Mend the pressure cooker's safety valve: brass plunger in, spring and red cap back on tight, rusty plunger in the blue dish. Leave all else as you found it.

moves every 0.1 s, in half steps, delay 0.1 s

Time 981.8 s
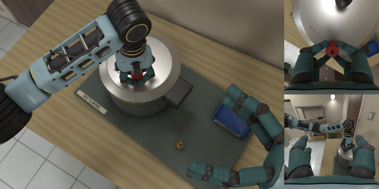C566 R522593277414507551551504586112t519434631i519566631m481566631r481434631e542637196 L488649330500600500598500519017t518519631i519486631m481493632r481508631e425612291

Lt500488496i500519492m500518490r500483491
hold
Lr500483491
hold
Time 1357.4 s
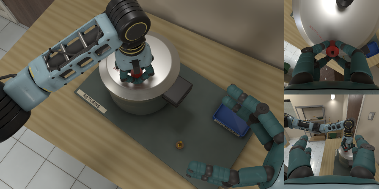C566 R522593277414507551551504586112t519434631i519566631m481566631r481434631e542637195 L488650331500600500598500520013t519516631i519488631m481498630r481505630e424611292

Lt499492497i500514494r500492496
Lt499493497r500492496
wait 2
Lt500496499i500507497m500504498r500496498
Lt500499500i500499500m500499500r500499500
Lt500502500i500498500m500498500r500502500
Lt500504500i500496500m500496500r500504500
Lt500504500m500496500r500504500
Lm500496500r500504500
Lt500499500m500497500r500504500
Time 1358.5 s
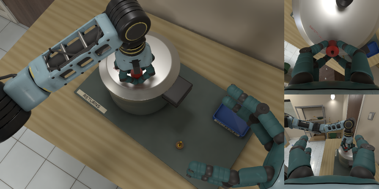C566 R522593277414507551551504586112t519434631i519566631m481566631r481434631e542637195 L488650331500600500598500520020t519520631i519484631m481494630r481508630e424611292

Lt500496500i500499500
Lr500502500
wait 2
Lt500498499
Lt500501500i500506499m500502501r500499501
hold
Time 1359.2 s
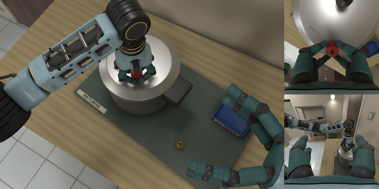C566 R522593277414507551551504586112t519434631i519566631m481566631r481434631e542637195 L488650332500600500598500520017t519517631i519484631m481492630r481510630e424611292

Li500505500r500498501
Li500499500m500503500r500497501
Li500499500r500496500
Lm500502500r500495500
Lt500498500i500504499m500503499r500496499
Lt500494498i500511496m500510495r500490495
Lt500490496i500517492m500516491r500484491
Lt500493498i500513495m500512494r500488494
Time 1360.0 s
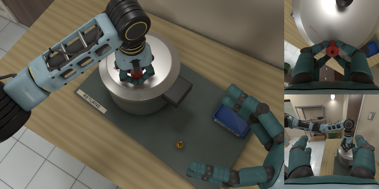C566 R522593277414507551551504586112t519434631i519566631m481566631r481434631e542637195 L488650332500600500598500520013t519517630i519488631m481495631r481508631e424611292

hold
Lt499493498i500513495m500510495r500489495
Lt499494498i500512496m500508496r500491496
hold
Lt500493498i500512495m500509496r500490495
Lt500492497i500514493m500511494r500488493
Lt500490496i500517492m500513492r500486492
hold
Lt500493498i500512495m500510495r500489495
Lt500498500i500504499m500503499r500496499
